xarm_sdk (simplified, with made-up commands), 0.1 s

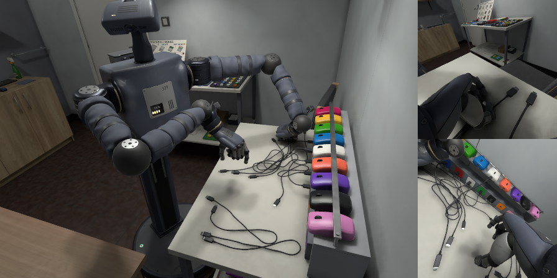R 387 114 122, 0 0 -100, 87 49 0, 50, tips 15 2 124, 15 91 125, 6 43 74, -10 40 66, -21 39 59. L 327 543 -4, -7 47 -88, 100 9 -4, 8, tips 19 -31 106, 18 -64 108, 6 -43 74, -10 -40 66, -22 -39 60. Base. Camera 947 -409 672, -69 51 -51, 63 77 -8
right.set_servo_cartesian([386.8, 114.4, 121.6, 179.7, 0.0, 119.3])
right.set_gripper_position(441)
right.move_thumb(15.2, 2.3, 124.4)
right.move_index(15.4, 90.8, 125.1)
right.move_middle(6.0, 43.4, 74.4)
right.move_ring(-10.1, 40.3, 66.2)
right.move_little(-21.0, 38.8, 59.3)
left.set_servo_cartesian([327.4, 543.4, -3.5, -177.7, -28.1, 94.0])
left.set_gripper_position(72)
left.move_thumb(18.8, -30.8, 106.0)
left.move_index(17.5, -64.4, 108.1)
left.move_middle(6.1, -43.5, 74.1)
left.move_ring(-10.1, -40.2, 66.0)
left.move_little(-21.6, -39.2, 59.9)
base.move(0.0, 0.0, 0.0)

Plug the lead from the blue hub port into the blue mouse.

right.set_servo_cartesian([387.0, 114.5, 121.4, 179.8, 0.0, 119.3])
right.set_gripper_position(442)
right.move_thumb(15.0, 2.6, 124.5)
right.move_index(15.5, 90.4, 125.1)
right.move_middle(6.0, 43.4, 74.5)
right.move_ring(-10.2, 40.4, 66.8)
right.move_little(-20.7, 38.8, 59.4)
left.set_servo_cartesian([333.8, 537.7, -4.8, -177.7, -27.9, 94.0])
left.set_gripper_position(77)
left.move_thumb(17.7, -30.2, 106.5)
left.move_index(17.2, -64.6, 108.2)
left.move_middle(6.0, -43.7, 74.4)
left.move_ring(-10.1, -40.1, 65.6)
left.move_little(-21.4, -38.6, 59.1)
